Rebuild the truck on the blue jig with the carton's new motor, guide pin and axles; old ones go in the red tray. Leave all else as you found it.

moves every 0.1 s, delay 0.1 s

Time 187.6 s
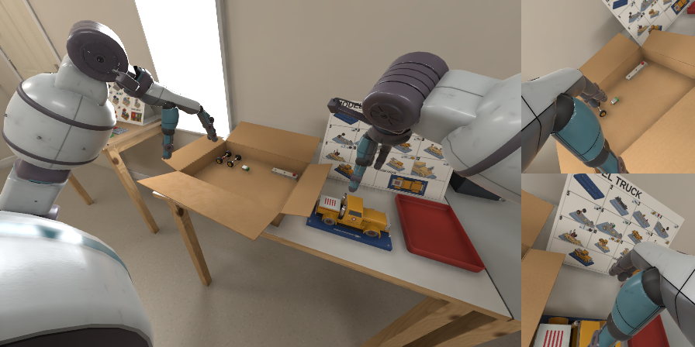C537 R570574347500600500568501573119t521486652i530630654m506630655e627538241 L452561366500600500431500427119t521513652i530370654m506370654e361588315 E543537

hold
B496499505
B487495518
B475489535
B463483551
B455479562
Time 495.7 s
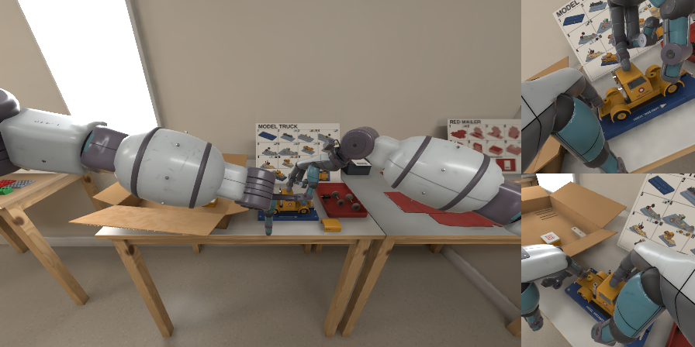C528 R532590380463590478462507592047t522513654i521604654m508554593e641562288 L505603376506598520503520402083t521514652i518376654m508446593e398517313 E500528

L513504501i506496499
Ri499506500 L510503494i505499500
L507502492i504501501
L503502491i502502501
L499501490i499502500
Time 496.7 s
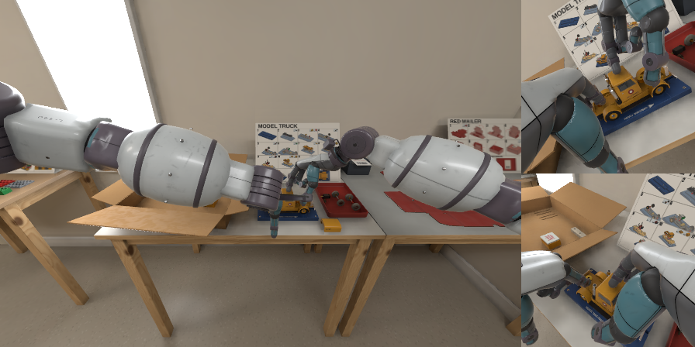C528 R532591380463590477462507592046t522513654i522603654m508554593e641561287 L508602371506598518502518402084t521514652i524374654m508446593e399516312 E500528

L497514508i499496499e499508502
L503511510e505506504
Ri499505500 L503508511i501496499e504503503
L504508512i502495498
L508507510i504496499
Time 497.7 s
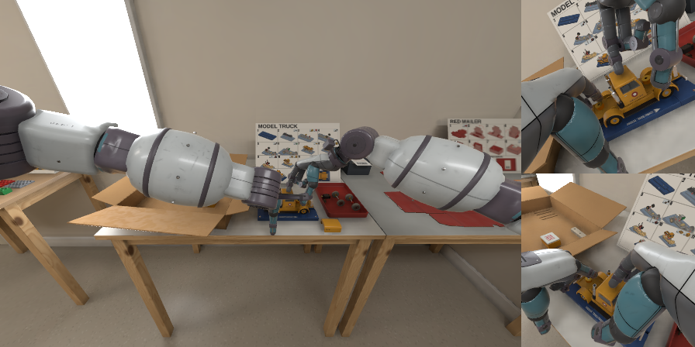C528 R532591380463590478462507592046t522513654i521603655m508554593e641561287 L509605376506598519502519402088t521514652i523365651m508446593e401519314 E500528

L499500490i500507502e497497498
L499494491i498505502e498491497
L498489493i498503501
L490491499i497501500
L481499504i498499499
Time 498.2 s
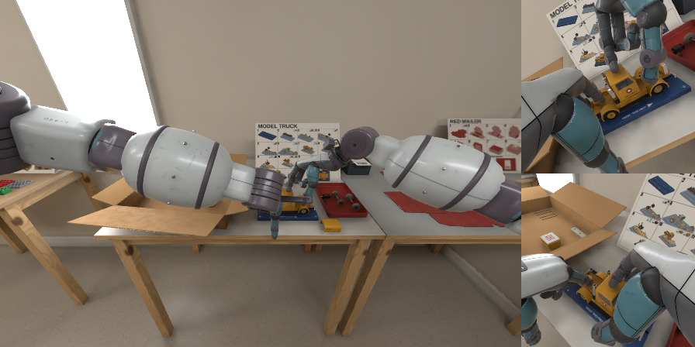C528 R532591380463590478462507592046t522513654i522603655m508554593e641561287 L509603371506598518502518402085t521514652i524372653m508446593e400516313 E500528

L485508507i498498499
L497513508e501507502
L503511510e507503504
L503507511i501499500
L505507512
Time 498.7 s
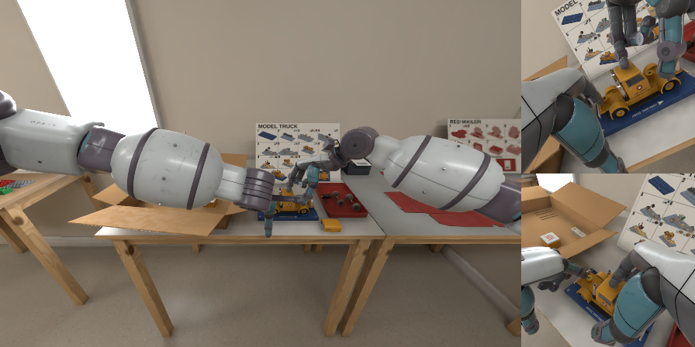C528 R532591380463590478462507592046t522513654i521604655m508554593e641561288 L505604374506598519502519402085t521514652i519372653m508446593e397518312 E500528

L508507509i504499500
L510506505
L511504500i504504502
L510503495i503506503
L508502492i503508503
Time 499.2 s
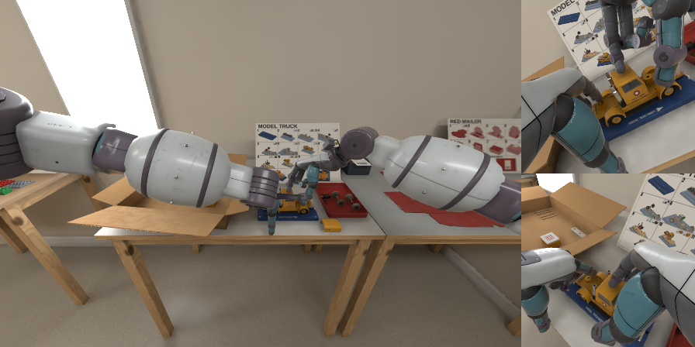C528 R532591380463590478462507592046t522513654i522603655m508554593e641561287 L508605377506598519502519402089t521514652i521365650m508446593e400519314 E500528

L503502491i501509503e501498500
L499501490i499509503e498495498
L499495491i498505501
Ri498505499 L498489494i497504500
L488491502i497501500
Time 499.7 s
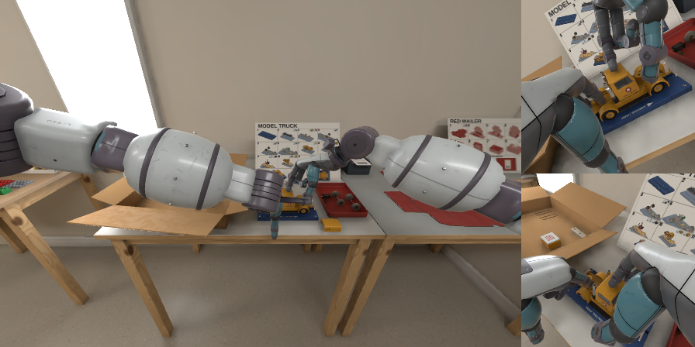C528 R532590380463590478462507592046t522513654i522603655m508554593e641561287 L510604372506598518501518402084t521514652i524374654m508446593e401517313 E500528

L479498510i498496499e481499491
L485508511i499495499e490503496
Ri498504500 L500513508e503505503
L508511506i500498500
Ri499504501 L509507507
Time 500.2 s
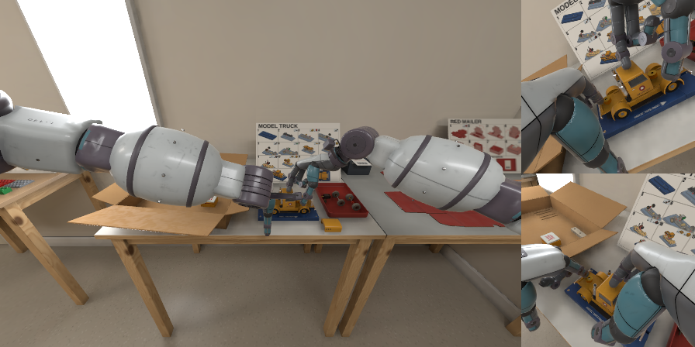C528 R532591380463590477462507592046t522513654i521604654m508554593e642561287 L504603374506598518502518402085t521514652i521371653m508446593e397517312 E500528

L510507506i505499500
L511507504
L510506498i506503502
Ri499504500 L508504494
L509497492i504505502
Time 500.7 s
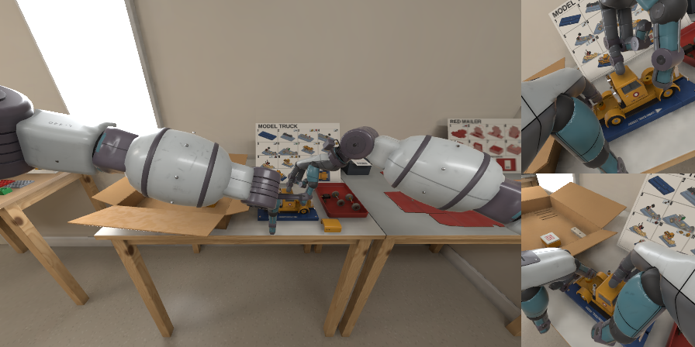C528 R532591380463590478462507592046t522513654i521603655m508554593e641561287 L508604377506598520503520402087t521514652i520367651m508446593e401518314 E500528

L509489495i501506502e507489500
L507485498i500503501
L500486501i498496498
L484494502i497494498
L471499503e473498487
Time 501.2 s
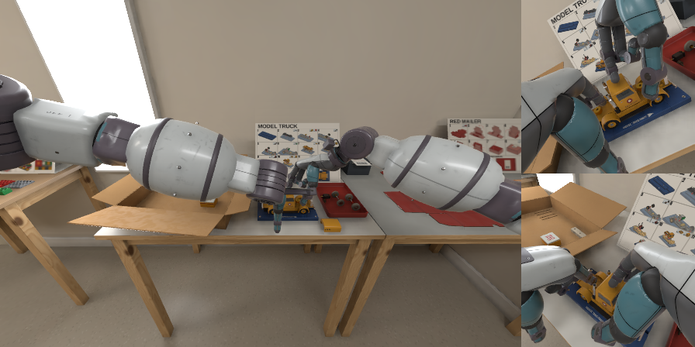C528 R532591380463590477462507592046t522513654i522604655m508554593e641561287 L511599374506598518502518402083t521514652i524376655m508446593e402514313 E500528

L477501502i499495498
hold
L501501501
hold
hold
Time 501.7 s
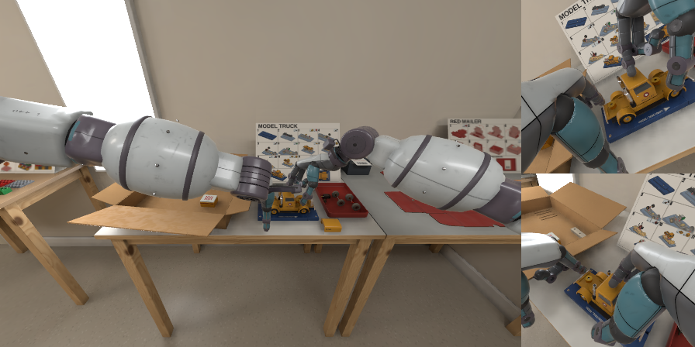C528 R532590380463590478462507592046t522513654i522603655m508554593e641561287 L503598374506598518502518402084t521514652i522375654m508446593e395514310 E500528

hold
Ri498504499
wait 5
Ri499503501
hold
hold
Ri498503500
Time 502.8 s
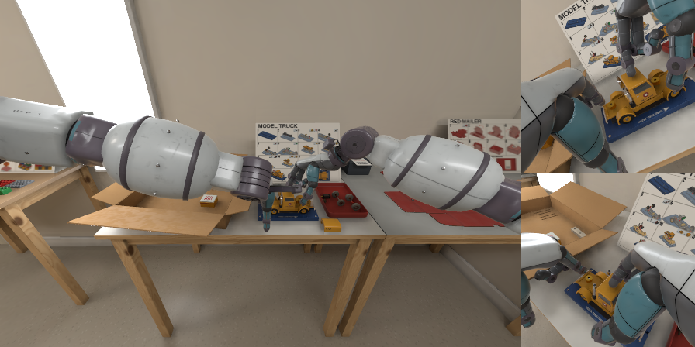C528 R532590380463590477462507592046t522513654i522603655m508554593e641561287 L503598374506598518502518402083t521514652i522375654m508446593e395514310 E500528

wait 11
Ri499504500
hold
hold
hold
hold
hold
hold
hold
hold
Ri499503499
hold
L500499501t500497501i499503500
L500491501t500494501i499507500
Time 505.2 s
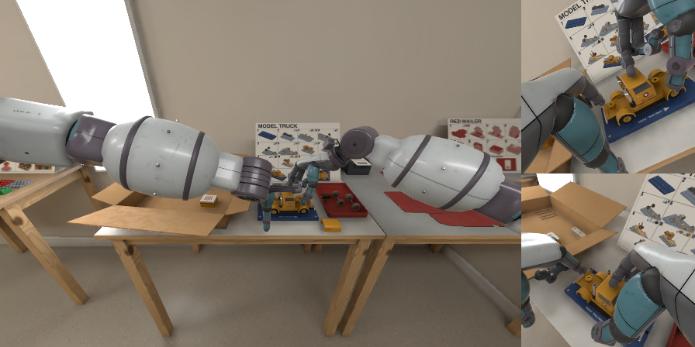C528 R532591380463590477462507592046t522513654i522604654m508554593e641561287 L503598374506598518502518402083t521514652i522375654m508446593e395514310 E500528

L499480502t500491501i499509500
Ri498503501 L496466503t500489501i500508499e493480490
L489460506499501500500t500489500i500508499e487477485
L476464512498502499500t500489500i500509500e477483480
L463476518497502498500t500489500i500510500e467494477
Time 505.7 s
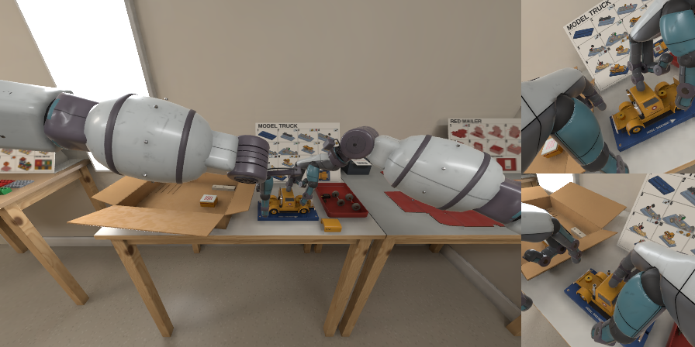C528 R532591380463590477462507592046t522513654i521603655m508554593e641561287 L501585375506598518501517402064t521501653i521388655m508446593e392507306 E500528

L453489523496503498500t500489500i500510500e462504476
Ri498502500 L448498525495503498500t500489500i500504500e463510477
L447501525495503497500t500491500i500504500e464511476
L448501525496503497500t500498500i501504500m500500499e469511478
L448501525496504498500t500502500i500501500m501500500e473512480
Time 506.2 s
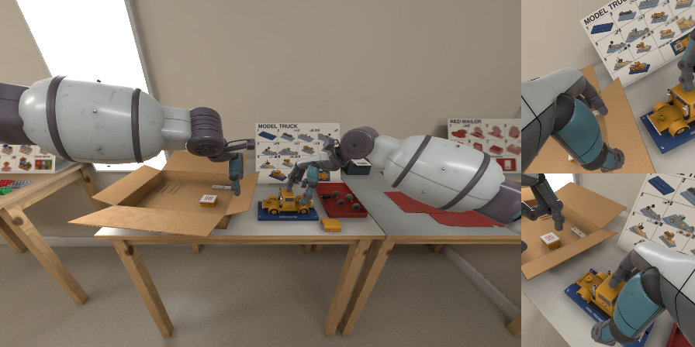C528 R532591380463590478462507592046t522513654i521603655m508554593e641561287 L478579385511599510497510401042t521485653i521399655m508446593e374509294 E500528

Ri499503500 L448501525496503498500t500499500i500501500m500500501e477511482
L447501525496503498500i500502500m499500500e480511484
L450504524496503498500t500499500i500501500m499500500e484513488
L455513522497503498500e488514492
L465525518497502498500t500499500i500499500
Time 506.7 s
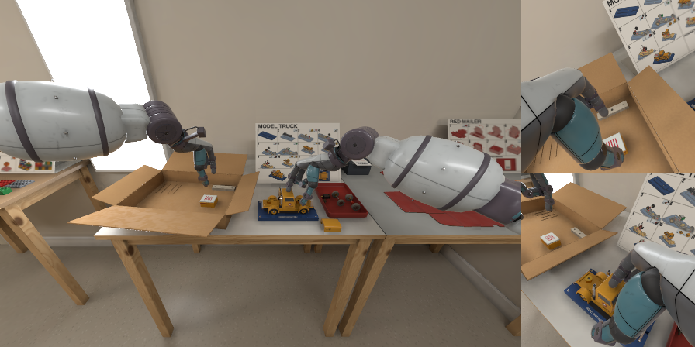C528 R532591380463590478462507592046t522513654i521603655m508554593e641561287 L450579397515599501490503401039t522484653i522403655m508446593e362515285 E500528

L480537511t500498500
L492541505
L498533502e499511502
L500520501e500504501
Ri499503499 L501509500
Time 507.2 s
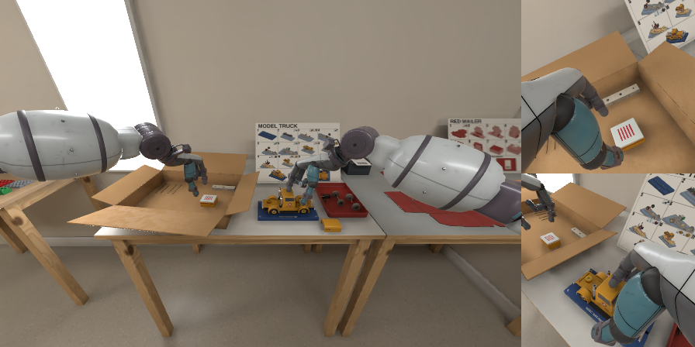C528 R532591380463590478462507592046t522513654i521603655m508554593e642561287 L440595401517599498488500401038t522482653i522402655m508446593e360523285 E500528

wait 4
Ri499502501
hold
hold
hold
Ri498502500
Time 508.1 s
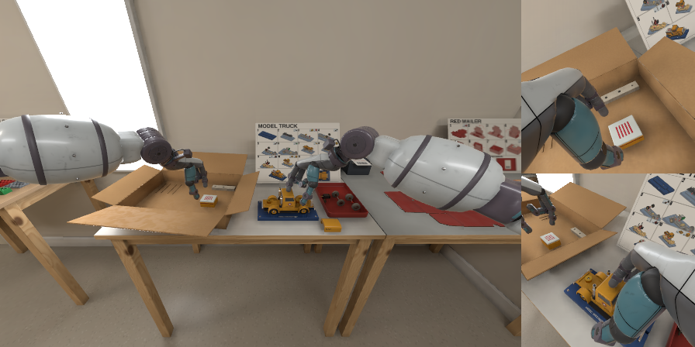C528 R532591380463590478462507592046t522513654i522603655m508554593e641561287 L440597401517599499489501401038t522482653i522402655m508446593e360524286 E500528

hold
hold
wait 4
Ri499502500 L501510503
L503518505500499500500
L504525506
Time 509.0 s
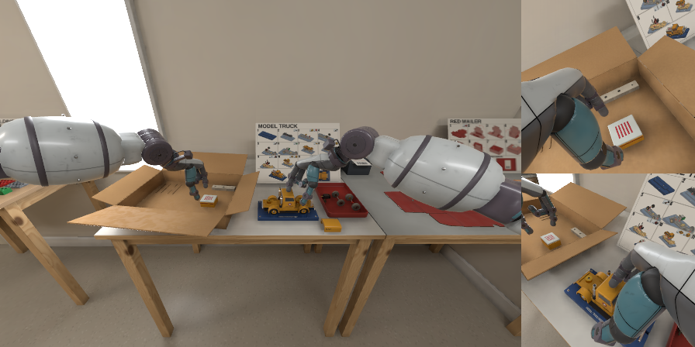C528 R532591380463590478462507592046t522513654i521604655m508554593e641561287 L440599402516599499489501401038t522482653i522402655m508446593e360524286 E500528

L504525505500499500500e505507507
L502524503e504506506
L501519502500499500500
L500511501
L500504501
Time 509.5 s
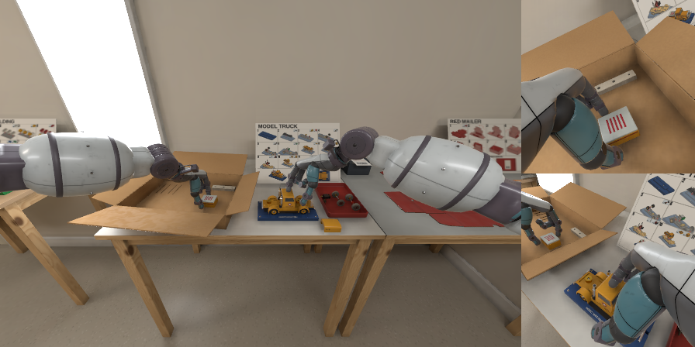C528 R532591380463590478462507592046t522513654i521603655m508554593e641561287 L441611403517599499491500400038t522482653i522402655m508446593e363528289 E500528

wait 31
Ri499501500
hold
hold
hold
hold
hold
hold
hold
hold
hold
hold
hold
hold
Lt500497500i500503500
Lt500495500i500505500
hold
Lt500496500i500505500
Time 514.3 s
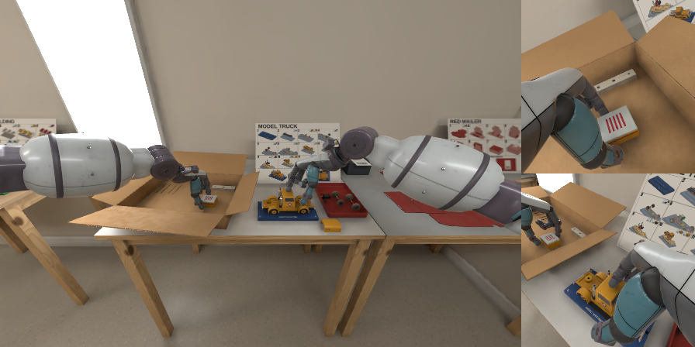C528 R532591380463590478462507592046t522513654i521603655m508554593e641561287 L441611403517599499491501400035t522480653i522404655m508446593e363529289 E500528

Lt499496500i500505500
Lt500496500i501505500
Lt500496500i500505500
Lt500501500i500501500
Ri498501500 Lt501493499i501508499m500500499
Lt501484497i502516497m501500496
Lt502476494i503523494
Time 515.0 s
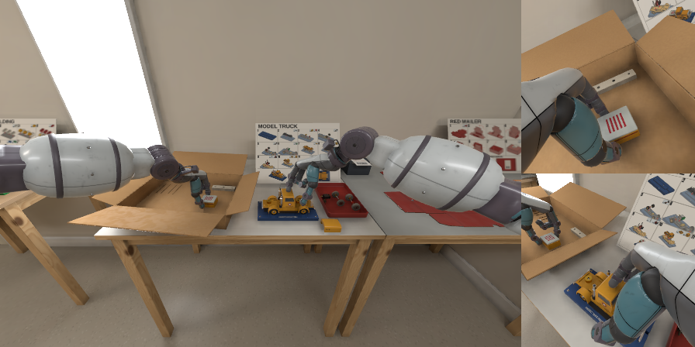C528 R532591380463590478462507592046t522513654i521603655m508554593e641561287 L441611403517599499491501400027t521475653i522410655m508446593e363529289 E500528

Lm500500496
Lt502476495i503524494m500500496
Lm500500496
Lm500500496
Lm500500496
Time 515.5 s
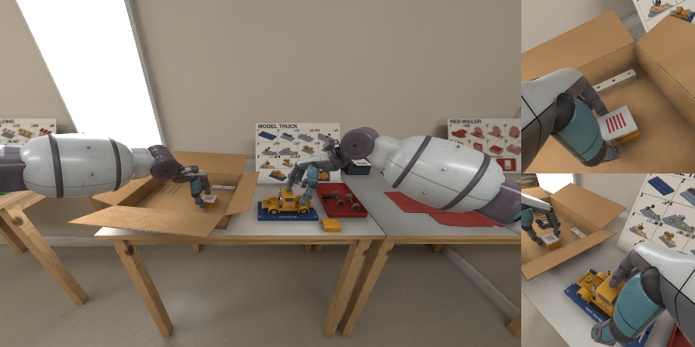C528 R532591380463590478462507592046t522513654i521603654m508554593e641561287 L441611403517599499491501400024t521473653i522412655m509446586e363529289 E500528

Ri499502501
Lt502476494m500500496
L500498501
Ri500502500 L500491501
L500479501m500499498
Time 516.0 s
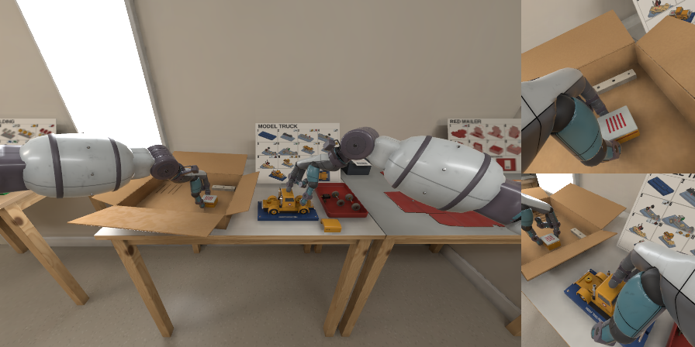C528 R532591380463590478462507592046t522513654i521603655m508554593e642561287 L441610403517599499491501400024t521473653i522412655m509446580e363529289 E500528

Ri500502499 L500464501e498484494
L502453500e500479495
Ri499503499 L507448500e501478495
L516454498e506478500
L532469495499499500500
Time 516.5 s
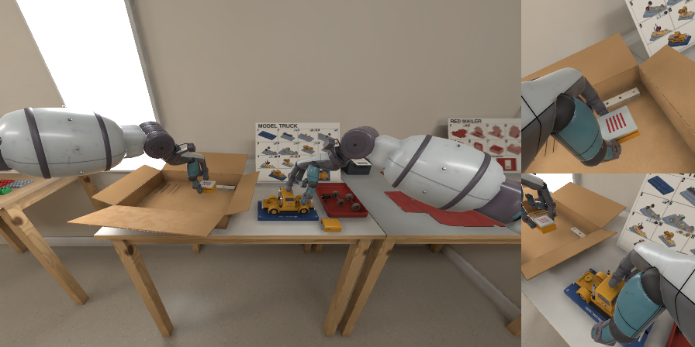C528 R532590380463590478462507592046t522513654i522603654m508554593e641560287 L442593403517599499491501400024t521473653i522412655m509445578e362520287 E500528

L545484493499498500500
L554496492499497501500e524488519
Ri499501501 L557500491500497500500e528487521
L558501490500498500500e530487521
Ri498501501 L557502490500498500500e532490522
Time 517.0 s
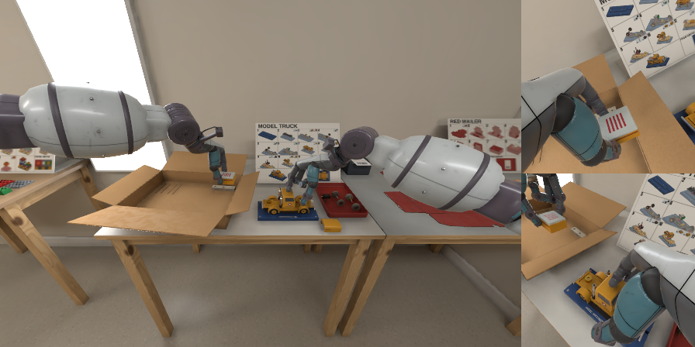C528 R532591380463590477462507592046t522513654i522604654m508554593e641561287 L466581399517599499495500400024t521473653i522412655m509445578e372513294 E500528

L557503491499497500500e534491522
L556504491499497500500e536493522
L554507491500498500500e538493521
L546515492500498500500
L529527495
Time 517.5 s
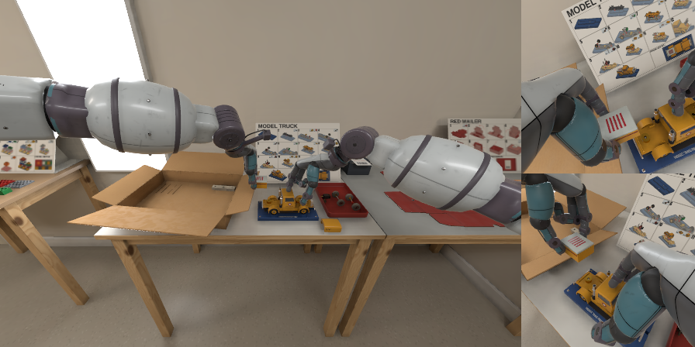C528 R532590380463590478462507592046t522513654i521603655m508554593e641561287 L496582393517599500499500400024t521473653i522412655m509445578e391508306 E500528

L513534499e511516511
Ri499501499 L503530501e503514506
L501519501e501508503
L500510500e501502501
Le500500500
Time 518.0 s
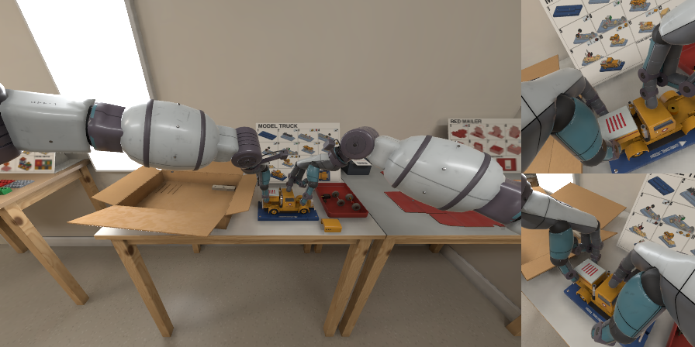C528 R532591380463590478462507592046t522513654i521603654m508554593e642561287 L504596392517599500500500400024t521473653i522412655m509445578e398514311 E500528

hold
hold
hold
hold
Ri499501501
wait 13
Ri499501499
hold
hold
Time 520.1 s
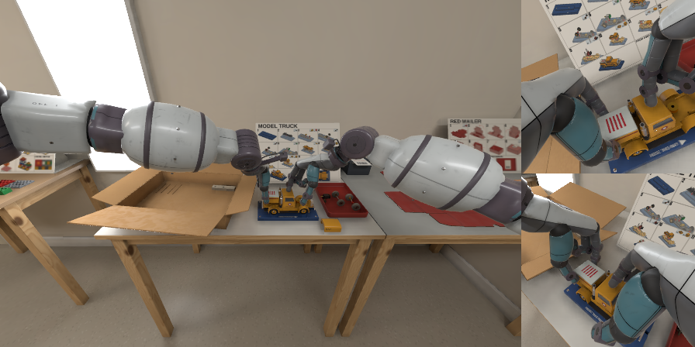C528 R532591380463590478462507592046t522513654i521603655m508554593e641561287 L504596392517599500500500400024t521473653i522412655m509445578e397514311 E500528

hold
hold
hold
Ri499501501
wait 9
Ri498501500
hold
hold
hold
Ri499501500
hold
hold
hold
hold
hold
hold
Ri500501500
hold
hold
hold
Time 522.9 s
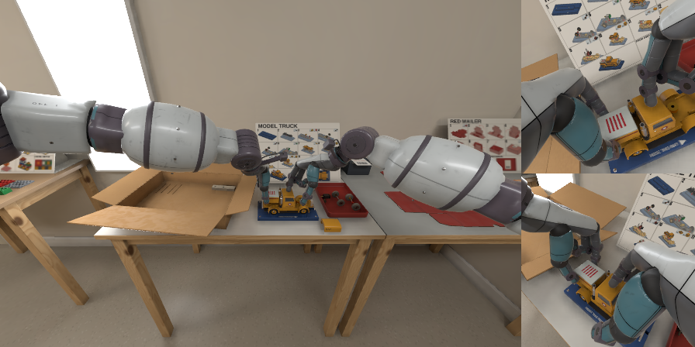C528 R532591380463590478462507592046t522513654i522603654m508554593e641561287 L504596392517599500500500400024t521473653i522412655m509445578e397513311 E500528

hold
hold
Ri499500500
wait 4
Ri498500501
hold
hold
L500502501
L501506501501499499500
L501511501501498499500
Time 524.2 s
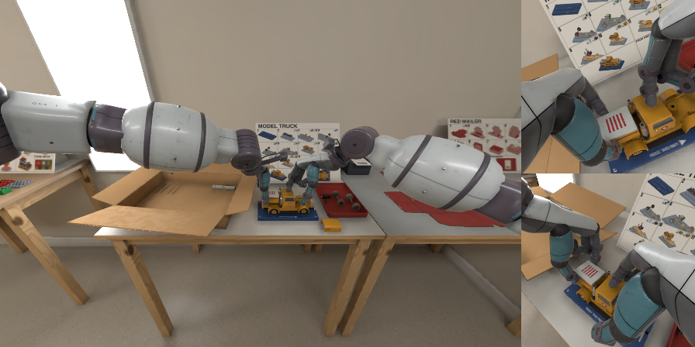C528 R532590380463590478462507592046t522513654i521603655m508554593e641561287 L504596392517599500500500400024t521473653i522412655m509445578e397514311 E500528

Ri499501499 L500513501
L500511501
L500507500
hold
hold
